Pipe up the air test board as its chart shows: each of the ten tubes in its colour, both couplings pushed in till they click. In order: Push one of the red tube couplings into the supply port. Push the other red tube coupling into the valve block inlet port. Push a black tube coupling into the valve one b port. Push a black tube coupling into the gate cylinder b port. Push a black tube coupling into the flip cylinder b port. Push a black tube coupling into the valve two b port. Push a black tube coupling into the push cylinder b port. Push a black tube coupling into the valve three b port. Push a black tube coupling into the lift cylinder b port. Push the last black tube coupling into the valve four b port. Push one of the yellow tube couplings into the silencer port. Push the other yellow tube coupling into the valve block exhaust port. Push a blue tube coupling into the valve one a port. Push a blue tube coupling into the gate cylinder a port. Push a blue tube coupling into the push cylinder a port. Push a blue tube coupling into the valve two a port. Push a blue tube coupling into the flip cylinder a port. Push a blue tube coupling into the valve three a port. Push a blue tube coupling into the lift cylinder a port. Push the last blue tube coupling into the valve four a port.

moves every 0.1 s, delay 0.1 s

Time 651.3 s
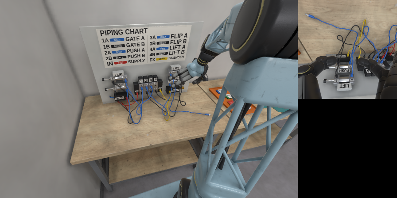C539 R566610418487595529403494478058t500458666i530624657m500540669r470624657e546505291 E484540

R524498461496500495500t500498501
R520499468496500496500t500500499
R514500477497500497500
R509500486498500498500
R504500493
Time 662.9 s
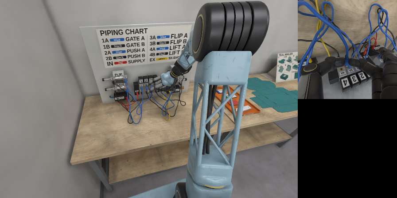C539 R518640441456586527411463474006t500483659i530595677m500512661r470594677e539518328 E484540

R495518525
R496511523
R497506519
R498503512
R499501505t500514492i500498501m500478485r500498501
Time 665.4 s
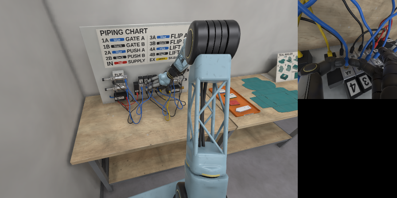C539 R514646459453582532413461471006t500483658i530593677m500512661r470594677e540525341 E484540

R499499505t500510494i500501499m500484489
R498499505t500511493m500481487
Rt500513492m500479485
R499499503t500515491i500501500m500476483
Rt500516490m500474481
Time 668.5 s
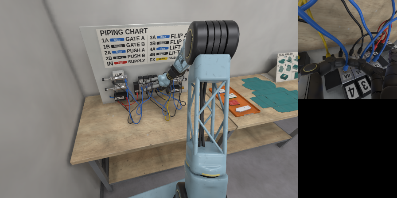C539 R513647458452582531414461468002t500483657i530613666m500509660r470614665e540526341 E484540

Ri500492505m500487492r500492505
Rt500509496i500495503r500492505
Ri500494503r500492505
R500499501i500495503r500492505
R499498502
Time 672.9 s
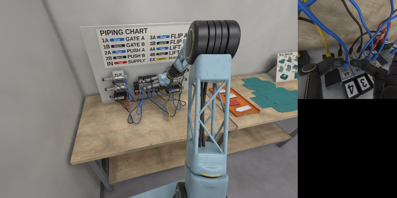C539 R513646458451582531414461467014t500480658i530624658m500517660r470625656e541525341 E484540

Rt500505500m500495500
hold
Rt500499500m500495500
Rt500498500m500495500
Rm500495500
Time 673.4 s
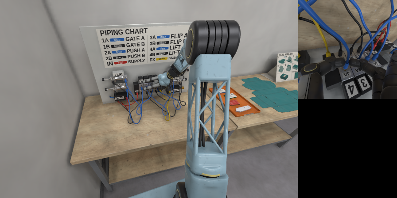C539 R513646458451582531414461468007t500482658i530622659m500513660r470625657e541525341 E484540

Rm500495500
Rt500503499i500502498m500497498r500499501
Rt500506498i500499500m500495497r500497503
Ri500498502m500494496r500494505
Rt500506497i500497503m500493496r500493506
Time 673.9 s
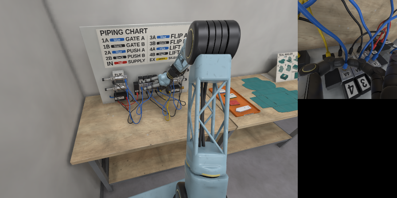C539 R513646458451582531414461468004t500481658i530619662m500509660r470624658e541525341 E484540

Rt500506497i500498502m500492496r500494505
Rt500507497i500497502m500491495r500493505
hold
Rt500505497i500502498m500495496r500499500
Rt500500499i500508493m500503499r500507494
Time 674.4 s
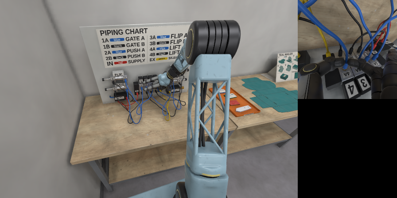C539 R513646458451582531414461468004t500482658i530612668m500510660r470613666e541525341 E484540

Rt500497500i500509493m500509500r500511491
Rm500509500
Rt500496500i500507495m500508501
Rt500498500i500505496m500503500
Ri500505495r500501499
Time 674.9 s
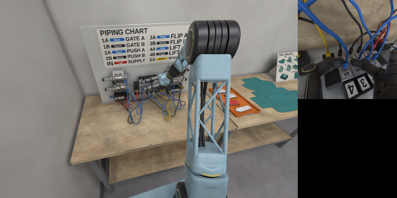C539 R513646458451582531414461468016t500479658i530620661m500519660r470624657e541525341 E484540

hold
hold
R501500499
hold
hold
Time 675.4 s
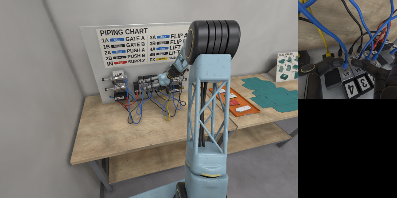C539 R513646458451582531414461468017t500478658i530624657m500519660r470624657e541525340 E484540

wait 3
R500500499
Rt500501500
R500500499500501500500m500499500
R500500500
R500501501t500502499i500499501m500497499r500499501
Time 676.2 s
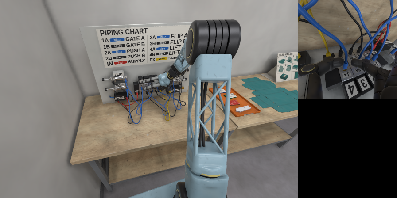C539 R513646458452582531414461468016t500479658i530624657m500519660r470624657e541525340 E484540

Rt500501500i500501500m500499500r500501500
Rt500505500m500496500
Rm500496500
Rt500504500m500496500
Rt500498500m500495500
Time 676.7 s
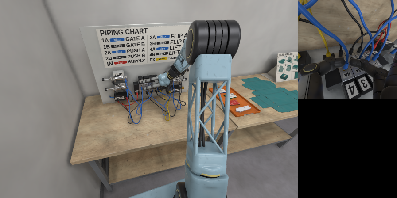C539 R513646458452582531414461468007t500483658i530625656m500514660r470625656e541525340 E484540

hold
Rm500495500
Rt500499500m500495500
Rm500495500
Rt500505498i500498502m500495497r500498501
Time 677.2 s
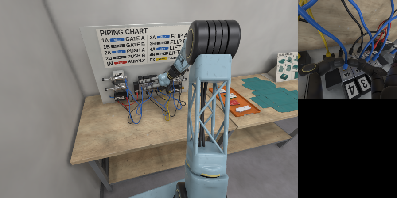C539 R513646458452582531414461468005t500480658i530625657m500509660r470625656e541525340 E484540

Rt500510496i500494505m500489493r500495505
Rt500513494i500493506m500485490r500493506
Ri500492506m500484490r500492506
Rt500512494i500492506m500483489r500492506
Ri500492506r500492506
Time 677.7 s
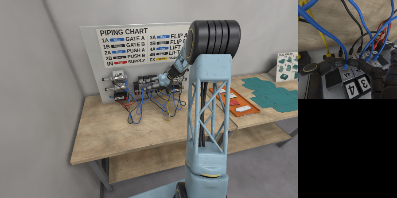C539 R513647458452582531413461468002t500483658i530616664m500509660r470616664e541525340 E484540

Ri500492505r500492505
R499499501i500492505r500492505
R498499502i500492505r500492505
R498498504t500514492i500492505m500480487r500492505
R498498505t500515491i500492505m500478485r500492505
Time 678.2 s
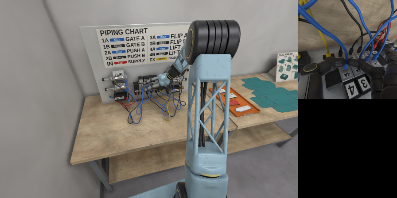C539 R513646458452582531413461468002t500483658i530604672m500509660r470604672e540525341 E484540

R498498506t500517490i500493503m500475483r500493504
R497498507t500518489i500496502m500473481r500495502
R497498508i500497501
R497499508i500497501m500473480r500498501
R498499508r500498501
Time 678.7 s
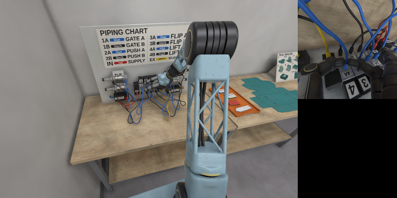C539 R513646460452582531413461469001t500484658i530596676m500509660r470597675e540526342 E484540

R498498508
R498498508
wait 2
Rt500516490i500503499m500476483r500502499
R498498507t500507495i500514493m500490491r500514492
R498498505t500495500i500521488m500507498r500520488
R499498503t500502500i500516490m500503500r500521487
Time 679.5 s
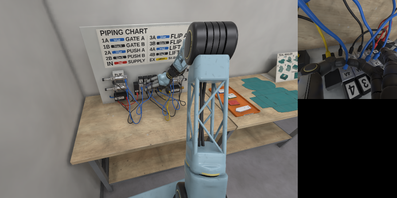C539 R513647460452582531413461469003t500483657i530606671m500510659r470606670e540526342 E484540

R499497500t500499500i500516489m500506501r500519486
R500498495t500497501i500513490m500508502r500511491
R501495492t500491501m500510501r500507494
R502491489t500489501m500508500
R503482486t500493500
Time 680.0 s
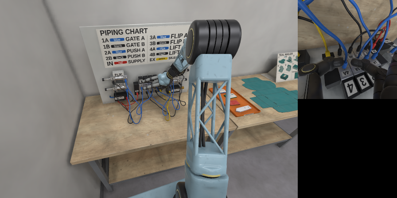C539 R513644457452582532414461468022t500476659i530624657m500521660r470625657e541524339 E484540

R503473485t500498499
R504463485e494484473
R503457484500500499500e493483470
R500454483500501498500t500501500
R497452482501501496500t500499500m500501500
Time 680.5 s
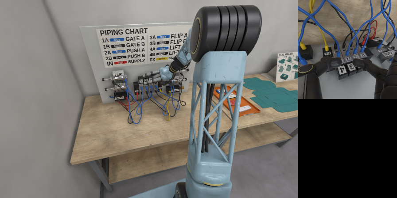C539 R515624448453582533413462469026t500474658i530625657m500523660r470625656e539515323 E484540

R492453483503502492500t500496500m500505500
R486454485505504488500t500492500m500508500
R480456489506505486500t500490501m500511501
R478458495506506485500t500488506m500512506
R478463501506506485500t500488512m500512511
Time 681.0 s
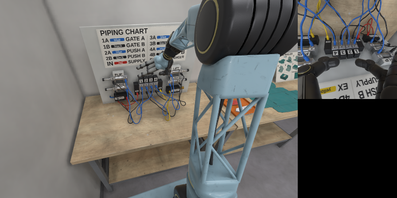C539 R507600442473586543405484473046t500465659i530625657m500534662r470625656e533507301 E484540

R479468505505505487500t500489515m500512515
R484477507503503490500t500489513
R490486507502502494500t500490508m500510507
R496494504501501497500t500489503m500510503
Rt500489500m500512501
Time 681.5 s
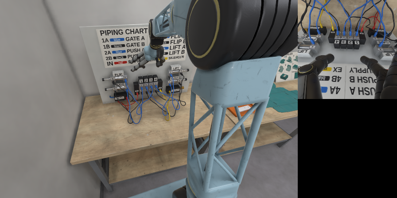C539 R501589444489587549402500478080t500447676i530625657m500551678r470625656e529507299 E484540

R500500500t500489499m500512500
R500500500t500488500m500512500
Rt500488500m500512500
Rt500487500m500512500
Rt500489500m500510500
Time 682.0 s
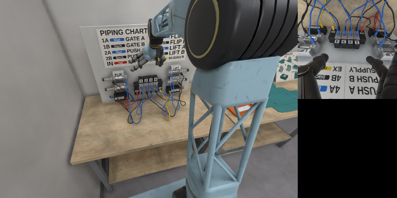C539 R501589444489587549402501478115t500430676i530625657m500569678r470625656e529507299 E484540

R502499496
R504498490
R507495482
R509492474499500500500
R512491465
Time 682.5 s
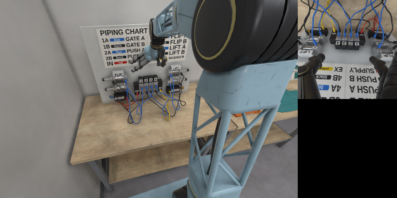C539 R503587437489587549402500478128t500423676i530625657m500575678r470625656e532505291 E484540

R514489460
R516488457498500500500
R516488457
R514490462
R511492468498501499500
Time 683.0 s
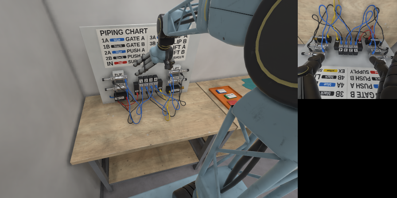C539 R511581415489587548402500478129t500423676i530625657m500575678r470625656e541503269 E484540

R508495478
R505497487498500500500
R502498494
hold
hold
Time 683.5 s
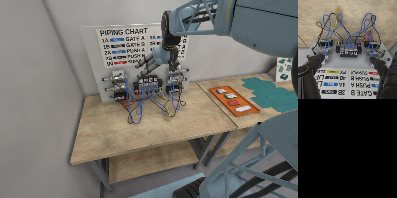C539 R514579407490588546402500478129t500423676i530625657m500575678r470625656e544503263 E484540

hold
hold
hold
hold
hold
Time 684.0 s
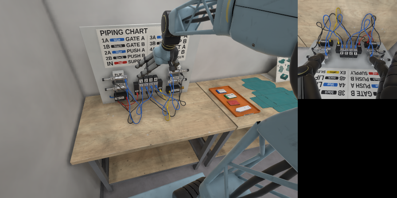C539 R514580407490588546402500478129t500423676i530625657m500575678r470625656e544503263 E484540

hold
hold
hold
hold
hold
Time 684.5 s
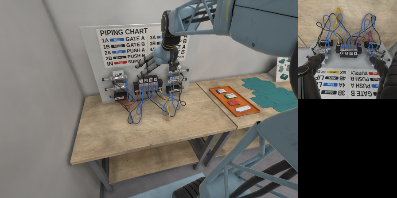C539 R514580408490588546402500478129t500423676i530625657m500575678r470625656e544503263 E484540

done
